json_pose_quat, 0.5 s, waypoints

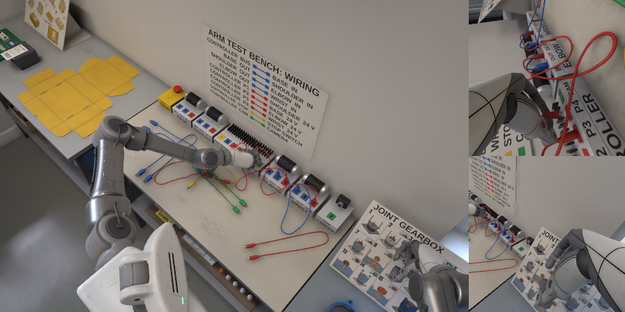R 562 -331 1123, -13 32 -94, 93 37 0, 10, tips 17 32 122, 18 70 124, 7 47 81, -11 43 71. L 726 295 890, 84 26 -47, -30 95 0, 0, tips 18 -40 122, 19 -63 123, 7 -49 67, -11 -47 59. Base. Camera 11 -271 2058, 45 42 -79, 68 -73 0
{"right": {"position": [0.562, -0.331, 1.123], "rotation": [0.146, -0.554, -0.814, -0.099], "gripper": 0.010, "thumb": [0.017, 0.032, 0.122], "index": [0.018, 0.070, 0.124], "middle": [0.007, 0.047, 0.081], "ring": [-0.011, 0.043, 0.071]}, "left": {"position": [0.726, 0.295, 0.890], "rotation": [0.510, -0.131, 0.847, 0.077], "gripper": 0.000, "thumb": [0.018, -0.040, 0.122], "index": [0.019, -0.063, 0.123], "middle": [0.007, -0.049, 0.067], "ring": [-0.011, -0.047, 0.059]}, "base": [0.000, 0.000, 0.000]}

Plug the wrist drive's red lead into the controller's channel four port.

{"right": {"rotation": [0.145, -0.554, -0.814, -0.098], "index": [0.018, 0.069, 0.124], "middle": [0.007, 0.047, 0.080]}, "left": {"position": [0.732, 0.297, 0.887], "rotation": [0.488, -0.162, 0.857, 0.025], "thumb": [0.019, -0.054, 0.116], "index": [0.022, -0.048, 0.116], "ring": [-0.011, -0.046, 0.060]}}
